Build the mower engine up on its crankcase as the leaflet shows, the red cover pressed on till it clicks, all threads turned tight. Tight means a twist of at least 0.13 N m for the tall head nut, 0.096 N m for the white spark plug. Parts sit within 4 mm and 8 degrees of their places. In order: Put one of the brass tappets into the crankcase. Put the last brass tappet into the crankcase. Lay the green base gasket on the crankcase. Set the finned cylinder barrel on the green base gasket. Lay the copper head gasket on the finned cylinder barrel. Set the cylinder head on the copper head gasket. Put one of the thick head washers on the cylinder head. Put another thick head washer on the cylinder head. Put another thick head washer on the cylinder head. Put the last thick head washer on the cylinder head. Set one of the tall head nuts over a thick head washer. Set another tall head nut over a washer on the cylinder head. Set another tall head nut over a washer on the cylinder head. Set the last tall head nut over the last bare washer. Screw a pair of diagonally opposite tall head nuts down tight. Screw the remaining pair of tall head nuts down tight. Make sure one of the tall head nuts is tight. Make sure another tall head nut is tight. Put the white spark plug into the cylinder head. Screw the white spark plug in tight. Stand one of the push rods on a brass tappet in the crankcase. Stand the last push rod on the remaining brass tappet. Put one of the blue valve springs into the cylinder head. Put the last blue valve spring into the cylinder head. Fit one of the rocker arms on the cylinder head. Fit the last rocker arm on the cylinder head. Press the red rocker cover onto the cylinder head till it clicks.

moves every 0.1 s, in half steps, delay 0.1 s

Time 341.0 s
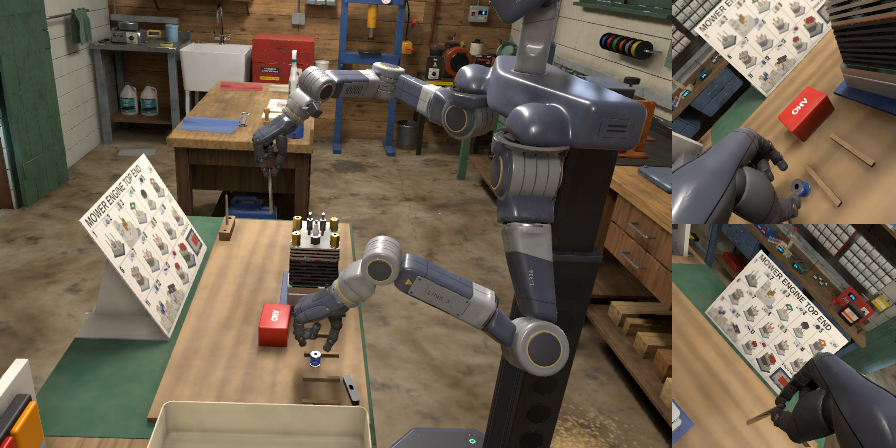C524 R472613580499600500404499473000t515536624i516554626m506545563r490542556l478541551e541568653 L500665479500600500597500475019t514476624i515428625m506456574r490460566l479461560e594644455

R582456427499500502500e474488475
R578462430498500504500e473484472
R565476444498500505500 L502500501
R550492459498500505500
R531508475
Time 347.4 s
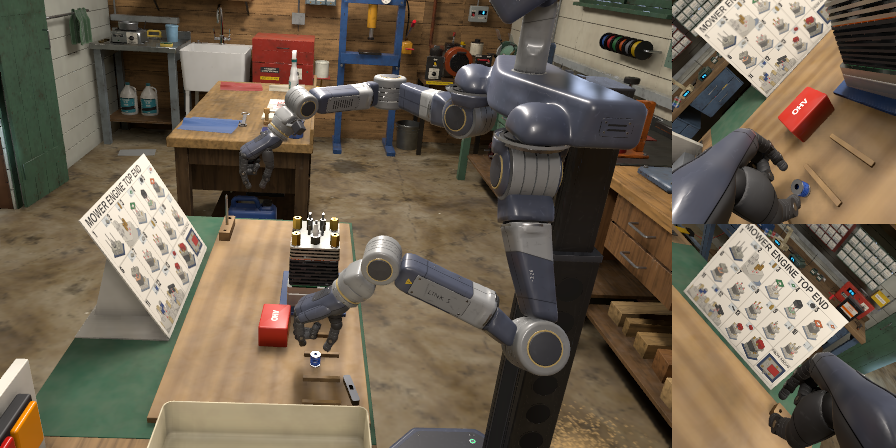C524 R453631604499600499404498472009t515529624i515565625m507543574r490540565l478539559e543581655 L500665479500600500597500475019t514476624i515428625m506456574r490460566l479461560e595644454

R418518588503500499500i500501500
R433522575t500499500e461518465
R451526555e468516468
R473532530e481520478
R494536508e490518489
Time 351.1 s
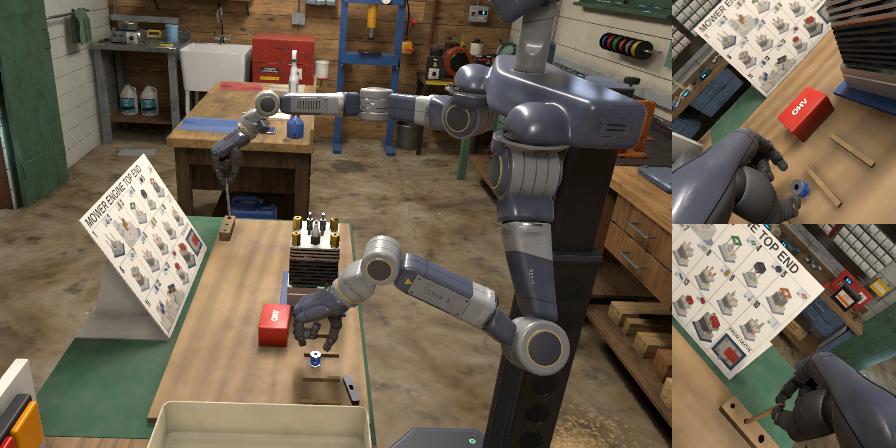C524 R438632620500600500404500473000t515538624i517556626m507544568r490540560l479540555e538582651 L500665480500600500597500475019t514476624i515428625m506456574r490460566l479461560e595644454

R587454421m500500497r500501497l500501498e540464534 Le498500499
R591454416m500500497l500501498e529462522
R589454415499500502500
R591458416m500501498r500501499l500501498
R589454415
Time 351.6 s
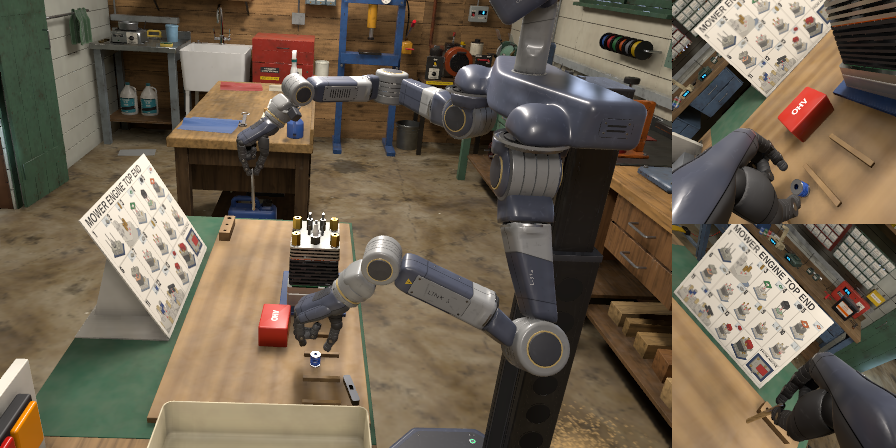C524 R462620597497600500404497473000t515538624i516555625m507544564r490541557l478541552e547572658 L500665480500600500597500475019t514476624i515428625m506456574r490460566l479461560e594644454

R589454415497500501500e502454495
R590454414m500501499r499501499e491478491
R592454414500498500500e476498485
R589454415500498500500e461506474
R586456418499500502500e455496464
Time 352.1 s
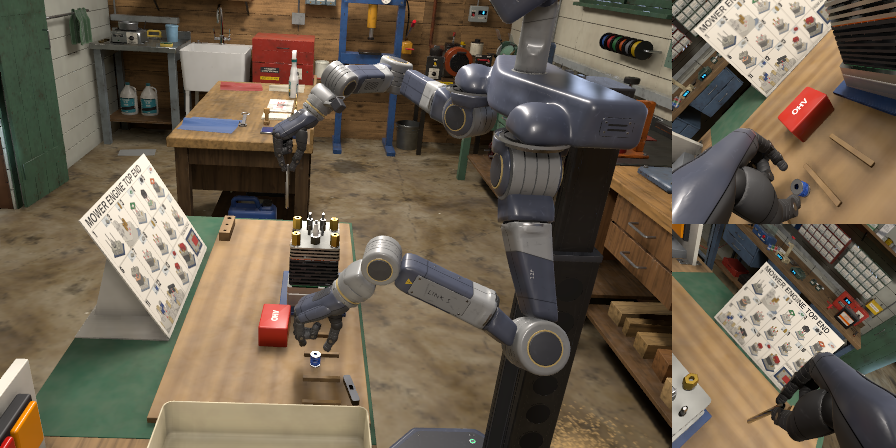C524 R486607574495600499404495473000t515538624i516555625m507546563r490542556l478542551e544567655 L500665480500600500597500475019t514476624i515428625m506456574r490460566l479461560e595644454

R579460424e448496454
R567468436e451494453
R546490457e468492468
R526512477
R510524492
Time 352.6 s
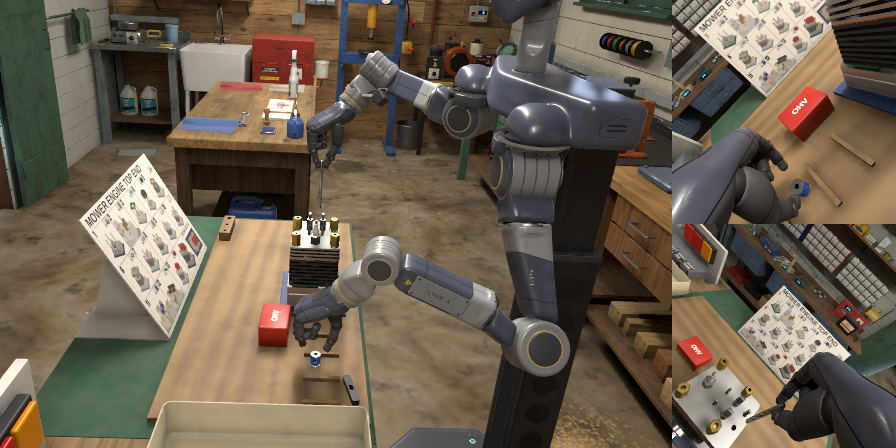C524 R501602560495600499404495473000t515538624i516555625m507546563r490542556l478542551e534565646 L500665479500600501597500475019t514476624i515428625m506456574r490460566l479461560e594644454

R504526500
R502516501
hold
hold
R504498500499500502500
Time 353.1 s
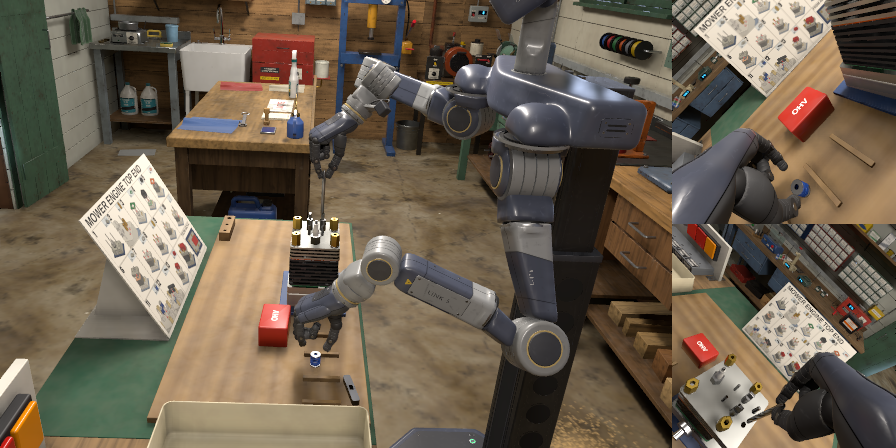C524 R501607559495600499404495473000t515538624i516555625m507546563r490542556l478542551e533567646 L500665479500600500597500475019t514476624i515428625m506456574r490460566l479461560e594644454

hold
hold
hold
hold
hold
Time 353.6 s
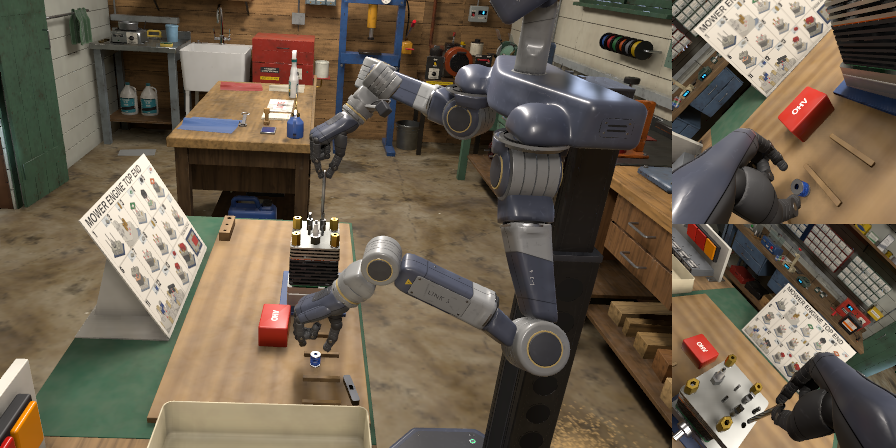C524 R501607559494600498404494473000t515538624i516555625m507546563r490542556l478542551e534567646 L500665479500600500597500475019t514476624i515428625m506456574r490460566l479461560e594644454

hold
hold
R502500501
R501500503
hold
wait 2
